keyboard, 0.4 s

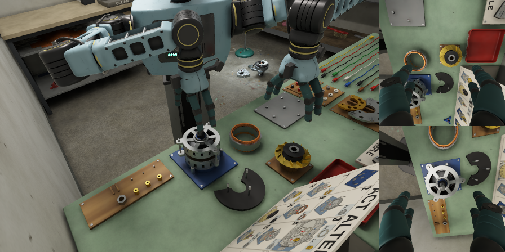R -22 402 529, -1 100 0, 47 1 -88, 112, tips 19 -66 131, 19 65 131, -19 66 131, -19 -66 131. L 234 391 524, 0 100 0, 59 0 -81, 110, tips 19 63 131, 19 -63 131, -19 -63 131, -19 63 132. Base. Camera 611, -6 65 76, 100 9 0

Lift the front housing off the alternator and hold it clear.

R> d2 r1 w1 q2 L> x1
